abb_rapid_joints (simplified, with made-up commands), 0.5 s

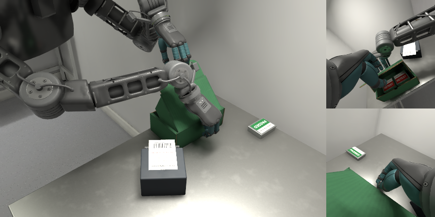R joints 66 5 -66 59 38 -68 68, 694 40 60, -5 28 -96, 97 -20 -11, 0, tips 14 43 123, 22 52 126, 4 51 124, -12 51 122. L joints 43 25 -31 120 35 -93 26, 536 91 214, 15 -7 -99, -91 39 -16, 31, tips 15 -23 125, 21 -70 125, 4 -70 125, -12 -71 122. Torso joints 335. Camera 882 -613 630, -38 70 -60, 88 48 0
T_ROB_R: MoveAbsJ [66.3,5.3,-65.9,59.4,38.0,-68.3,68.1], v10, fine, tool0;
T_ROB_R: g_MoveTo 0.0;
T_ROB_R: Set_thumb [14.3,42.7,123.2];
T_ROB_R: Set_index [21.8,51.7,125.8];
T_ROB_R: Set_middle [4.2,51.1,124.4];
T_ROB_R: Set_ring [-12.2,50.6,121.8];
T_ROB_L: MoveAbsJ [42.8,25.5,-31.3,120.4,34.6,-93.3,25.6], v10, fine, tool0;
T_ROB_L: g_MoveTo 31.4;
T_ROB_L: Set_thumb [15.4,-23.4,124.6];
T_ROB_L: Set_index [21.0,-70.1,125.4];
T_ROB_L: Set_middle [4.3,-69.6,125.4];
T_ROB_L: Set_ring [-12.0,-70.8,121.6];
Set_torso [335.1];

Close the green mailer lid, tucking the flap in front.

T_ROB_R: MoveAbsJ [66.0,5.7,-65.9,60.7,37.7,-68.9,68.7], v20, fine, tool0;
T_ROB_R: Set_thumb [14.8,44.8,122.3];
T_ROB_R: Set_index [21.4,48.5,124.8];
T_ROB_R: Set_middle [4.3,50.1,124.4];
T_ROB_L: MoveAbsJ [19.7,35.8,-28.8,133.6,20.4,-67.5,28.7], v200, fine, tool0;
T_ROB_L: g_MoveTo 25.5;
T_ROB_L: Set_thumb [15.5,-25.7,124.2];
T_ROB_L: Set_index [21.0,-67.6,125.4];
T_ROB_L: Set_middle [4.3,-67.6,125.4];
T_ROB_L: Set_ring [-12.0,-68.0,121.6];
